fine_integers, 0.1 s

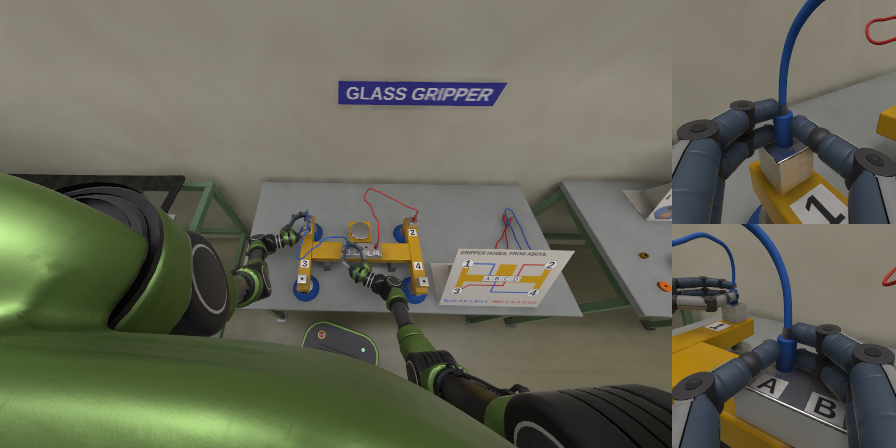R 465 90 964, 73 68 3, 67 -73 17, 7, tips 0 -11 142, 12 14 146, -12 13 146. L 545 308 964, 95 -31 2, -30 -94 -14, 7, tips 0 12 143, 12 -12 146, -12 -12 147. Base. Camera 87 18 1821, 47 16 -87, 31 -95 0
46462,8994,96382,-17365,-8584,-19217,732,0,-1087,14244,1151,1382,14627,-1151,1329,14618,54490,30833,96429,20689,-4793,21522,720,0,1227,14309,1151,-1195,14641,-1151,-1211,14651,0,0,0

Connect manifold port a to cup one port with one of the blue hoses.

46157,8683,96384,-17445,-8609,-19158,0,0,-1340,14344,1151,1334,14477,-1151,1281,14469,54139,30984,96421,20764,-4768,21438,0,0,1332,14311,1152,-1297,14493,-1151,-1312,14502,13,-16,0
